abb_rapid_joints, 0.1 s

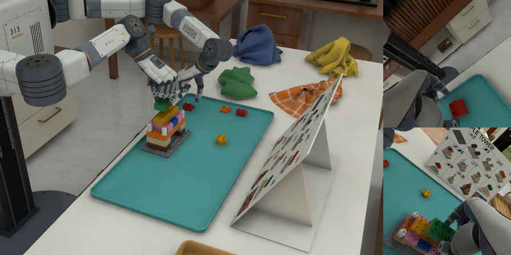R joints 92 12 -88 98 56 -91 87, 549 56 153, -1 0 -100, 100 -4 -1, 15, tips 15 26 124, 15 66 125, 7 45 63, -10 41 57, -22 41 51. L joints 88 35 -100 67 111 -111 -148, 533 276 52, 0 0 -100, 100 -3 0, 30, tips 15 -15 124, 15 -78 126, 6 -44 74, -10 -40 66, -21 -39 59. Torso joints 599. Camera 1073 -1005 800, -32 78 -53, 92 39 2
T_ROB_R: MoveAbsJ [92.3,11.5,-87.6,98.1,56.0,-91.4,87.4], vmax, fine, tool0;
T_ROB_R: g_MoveTo 14.9;
T_ROB_R: Set_thumb [14.8,25.8,124.3];
T_ROB_R: Set_index [15.2,66.2,125.3];
T_ROB_R: Set_middle [6.6,45.1,63.1];
T_ROB_R: Set_ring [-10.3,41.4,56.7];
T_ROB_R: Set_little [-21.6,41.0,51.2];
T_ROB_L: MoveAbsJ [87.9,35.4,-99.6,67.3,111.4,-111.3,-148.3], vmax, fine, tool0;
T_ROB_L: g_MoveTo 30.3;
T_ROB_L: Set_thumb [14.5,-15.4,123.8];
T_ROB_L: Set_index [15.1,-77.9,125.7];
T_ROB_L: Set_middle [6.2,-43.5,74.2];
T_ROB_L: Set_ring [-9.9,-40.0,66.0];
T_ROB_L: Set_little [-21.1,-39.2,59.3];
Set_torso [598.6];

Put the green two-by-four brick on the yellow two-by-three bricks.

T_ROB_R: MoveAbsJ [91.9,10.1,-87.9,96.6,55.5,-91.3,87.8], vmax, fine, tool0;
T_ROB_R: g_MoveTo 0.0;
T_ROB_R: Set_thumb [17.0,48.8,117.3];
T_ROB_R: Set_index [18.7,44.0,118.2];
T_ROB_R: Set_middle [6.6,45.2,63.1];
T_ROB_R: Set_ring [-10.2,43.3,55.8];
T_ROB_R: Set_little [-21.6,41.9,51.3];
T_ROB_L: MoveAbsJ [87.9,35.5,-99.6,67.4,111.5,-111.3,-148.3], vmax, fine, tool0;
T_ROB_L: g_MoveTo 30.5;
T_ROB_L: Set_thumb [14.6,-14.9,123.9];
T_ROB_L: Set_index [15.0,-77.8,125.7];
T_ROB_L: Set_middle [6.2,-43.8,73.8];
T_ROB_L: Set_ring [-9.9,-39.9,65.9];
T_ROB_L: Set_little [-21.2,-39.3,59.5];
